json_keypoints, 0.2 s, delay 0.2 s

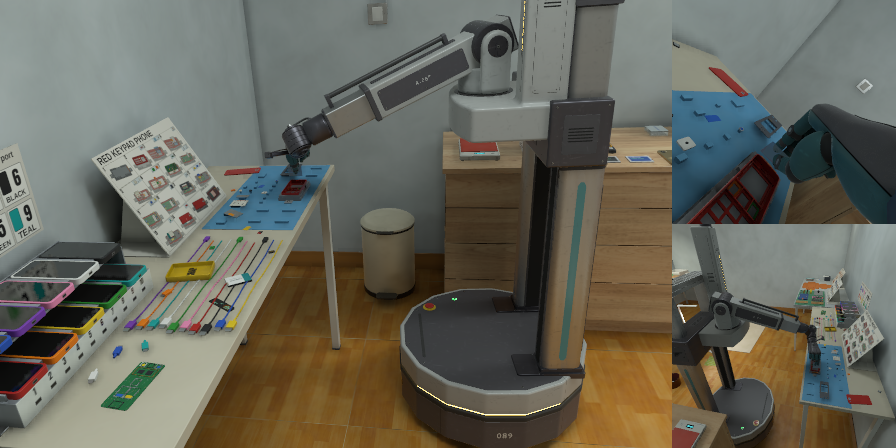R 623 -63 850, 4 -40 -92, 19 -90 40, 0, tips 15 41 122, 23 56 121, 7 52 123, -8 29 69, -17 31 61. Base. Camera 323 1641 1405, 10 -91 -40, -99 -8 -7
{"arm": {"points": [617.8, -15.5, 960.1, 621.3, -53.9, 846.1, 625.0, -71.9, 854.0], "thumb": [14.9, 41.2, 122.1], "index": [23.3, 55.8, 121.4], "middle": [6.7, 52.3, 123.0], "ring": [-8.3, 29.1, 68.6], "little": [-17.3, 30.8, 61.1]}, "base": [0.0, 0.0, 0.000]}

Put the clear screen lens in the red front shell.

{"arm": {"points": [624.4, -1.5, 951.1, 622.4, -44.9, 838.8, 623.8, -62.9, 847.5], "thumb": [14.9, 46.2, 120.2], "index": [22.9, 54.1, 121.3], "middle": [6.3, 48.9, 121.6], "ring": [-8.3, 29.1, 67.1], "little": [-16.7, 30.7, 62.4]}, "base": [-0.2, 0.0, 0.000]}
